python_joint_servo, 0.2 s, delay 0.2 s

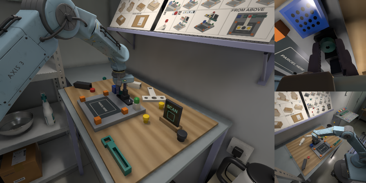R joints 12 45 0 77 -19 68 -65, 653 -124 64, -1 1 -100, 56 -83 -1, 26. Torso joints 464. Camera 43 -358 392, 87 19 -44, 24 -97 5
arm.servo_j([0.210, 0.782, 0.005, 1.352, -0.324, 1.191, -1.132])
arm.gripper.move(0.026)
torso.move(0.464)

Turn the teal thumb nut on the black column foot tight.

arm.servo_j([0.158, 0.792, -0.073, 1.334, -0.265, 1.201, -0.886])
arm.gripper.move(0.041)
